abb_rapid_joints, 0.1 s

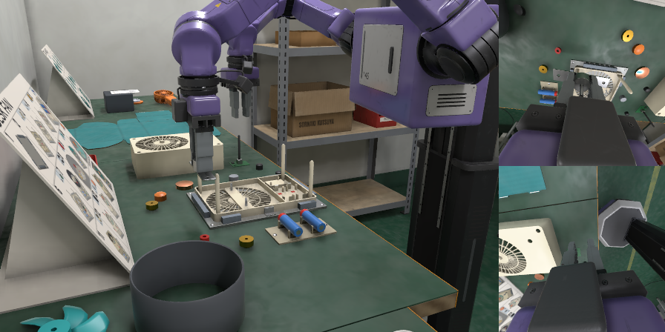R joints 130 51 50 121 83 86 -71, 428 -199 918, 0 0 -100, -97 -26 0, 22. L joints 139 -12 -8 87 35 -63 18, 565 227 922, 1 0 -100, 17 -99 0, 29. Torso joints 693. Base. Camera 606 964 1163, -16 -93 -32, -98 17 -1
T_ROB_R: MoveAbsJ [129.8,50.8,49.5,120.8,82.5,85.5,-71.3], vmax, fine, tool0;
T_ROB_R: g_MoveTo 22.0;
T_ROB_L: MoveAbsJ [139.1,-11.9,-8.1,87.2,34.7,-62.6,17.6], vmax, fine, tool0;
T_ROB_L: g_MoveTo 29.3;
Set_torso [693.1];
Set_base [0.0,0.0,0.0];

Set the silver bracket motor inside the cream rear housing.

T_ROB_R: MoveAbsJ [129.8,50.8,49.6,120.8,82.6,85.6,-71.3], vmax, fine, tool0;
T_ROB_L: MoveAbsJ [144.2,-12.3,-3.5,93.5,32.3,-60.5,20.9], vmax, fine, tool0;
T_ROB_L: g_MoveTo 0.0;
